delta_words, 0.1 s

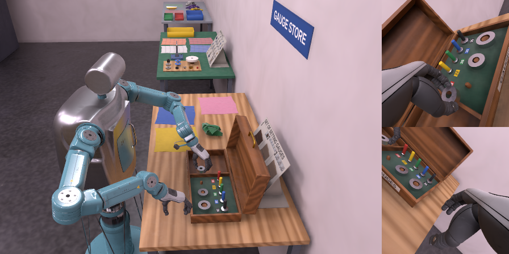R -56 974 895, 0 100 0, 99 0 15, 61, tips 15 9 125, 24 85 126, 7 85 126. L 58 1048 1259, 0 100 0, -89 0 46, 32, tips 16 -22 124, 24 -69 125, 7 -68 125. Base. Camera 1143, 0 53 84, 100 0 0

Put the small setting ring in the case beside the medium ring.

R right 0t500500500i500499500m500499500 L right 2 down 6 near 34 ccw 2 close 15t502479495i499512497m500509497
